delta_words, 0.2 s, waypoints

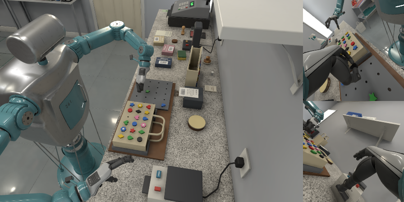R -113 705 319, 65 63 41, 52 -77 37, 96, tips 15 -12 123, 21 106 124, 4 106 125. L -61 749 817, 0 100 1, 15 -1 99, 8, tips 18 -30 106, 18 -62 108, 6 -43 65. Base. Camera 859, 0 72 70, 100 0 0

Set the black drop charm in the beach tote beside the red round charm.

R right 0 L left 17 down 1 near 49 tipnear 1 ccw 4 close 4t500499499i500504498m500500500 B500500500
